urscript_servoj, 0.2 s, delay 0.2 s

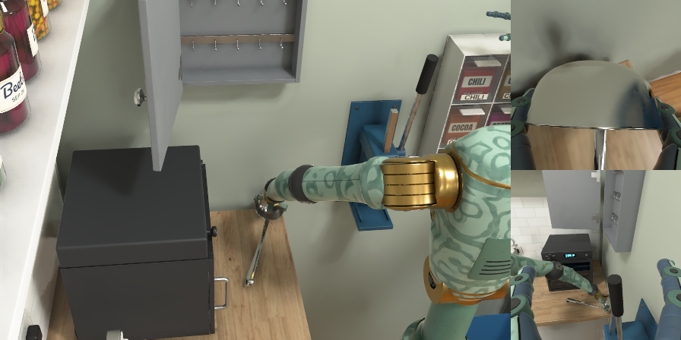R joints 65 32 -3 108 112 -80 76, 342 -101 1571, 13 99 -7, 99 -13 8, 83, tips 0 -50 96, 0 49 97. L joints 52 35 -102 35 -65 10 -129, 485 330 955, 57 -2 -82, -35 -91 -22, 74, tips 0 40 97, 0 -44 98. Torso joints 654. Camera -764 568 2128, 76 -12 -64, -12 -99 4
servoj([1.1326, 0.5621, -0.0592, 1.8884, 1.9489, -1.3993, 1.3228]) # right
rq_move(0) # right
set_thumb([0.000, -0.050, 0.096]) # right
set_index([0.000, 0.049, 0.097]) # right
servoj([0.9124, 0.6140, -1.7870, 0.6023, -1.1319, 0.1789, -2.2540]) # left
rq_move(28) # left
set_thumb([0.000, 0.040, 0.097]) # left
set_index([0.000, -0.044, 0.098]) # left
set_torso([0.654])

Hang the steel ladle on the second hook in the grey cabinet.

servoj([1.1299, 0.5622, -0.0587, 1.8906, 1.9487, -1.3987, 1.3223]) # right
servoj([1.1308, 0.5544, -2.5474, 0.7215, -0.8582, -0.0680, -1.7941]) # left
rq_move(74) # left
set_thumb([0.000, 0.029, 0.098]) # left
set_index([0.000, -0.031, 0.101]) # left
